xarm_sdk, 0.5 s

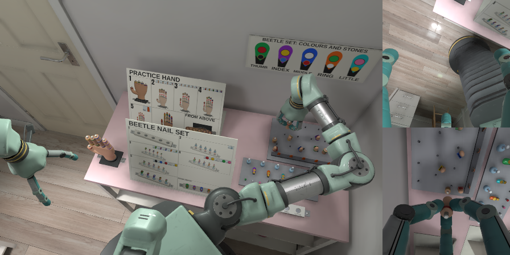R 160 -670 173, 1 -4 -100, -25 97 -4, 11, tips 0 -12 146, 12 7 146, -12 7 146. L 442 99 397, 0 0 -100, 0 -100 0, 142, tips 0 82 147, 71 -41 147, -71 -41 147. Base. Camera -84 -89 1149, 43 -25 -87, -63 -77 -8
right.set_servo_cartesian([160.0, -670.0, 173.1, -177.4, 0.2, -165.3])
right.set_gripper_position(64)
right.move_thumb(0.0, -12.5, 145.6)
right.move_index(12.2, 7.0, 146.1)
right.move_middle(-11.6, 6.8, 145.9)
left.set_servo_cartesian([441.6, 99.2, 397.0, -179.9, 0.1, 0.0])
left.set_gripper_position(850)
left.move_thumb(0.0, 82.0, 146.6)
left.move_index(71.1, -41.1, 146.5)
left.move_middle(-71.1, -41.1, 146.5)
base.move(0.0, 0.0, 0.0)

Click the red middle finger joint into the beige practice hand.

right.set_servo_cartesian([175.1, -628.8, 176.4, -180.0, 0.0, -158.4])
right.set_gripper_position(120)
right.move_thumb(0.0, 11.6, 130.6)
right.move_index(-19.0, -10.6, 120.9)
right.move_middle(18.3, -10.4, 121.9)
left.set_servo_cartesian([441.5, 98.9, 397.3, -180.0, 0.1, 0.1])
base.move(0.1, -0.1, 0.0)
